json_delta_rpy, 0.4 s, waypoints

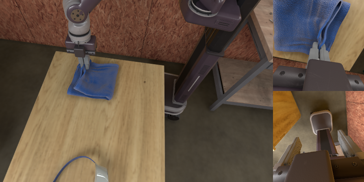R 350 13 1247, 0 0 -100, 0 -100 0, 94. L 474 512 1070, -3 11 -99, 99 16 -1, 7. Camera 268 916 1635, -1 -51 -86, -98 -17 12

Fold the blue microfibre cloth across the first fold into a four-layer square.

{"right": {"position": {"x": 0.7, "y": -0.3, "z": -0.2}, "rotation": {"roll": 0.1, "pitch": 0.0, "yaw": 0.0}}, "left": {"position": {"x": 1.6, "y": -1.0, "z": -4.4}, "rotation": {"roll": -0.5, "pitch": 1.1, "yaw": 0.0}, "grip": 0.06}}
